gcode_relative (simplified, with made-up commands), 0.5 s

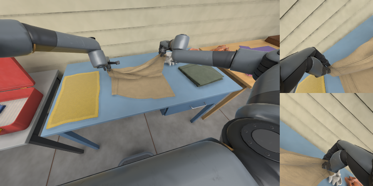R 730 -336 1025, 35 0 -94, 94 0 35, 0, tips 15 35 124, 24 49 124, 6 52 126, -13 47 121. L 718 60 969, 23 0 -97, -97 -1 -23, 0, tips 17 -41 124, 24 -57 126, 6 -58 126, -13 -49 121. Base. Head -14 52. Camera 124 -19 1391, 60 -15 -78, -25 -97 0

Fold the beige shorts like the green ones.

T1 G91 G1 X-44.1 Y-0.2 Z-54.0 A-0.5 B-5.1 C0.2 S0.0
T2 G91 G1 X-41.7 Y-0.8 Z-31.2 A-0.2 B-2.6 C-0.2 S0.0
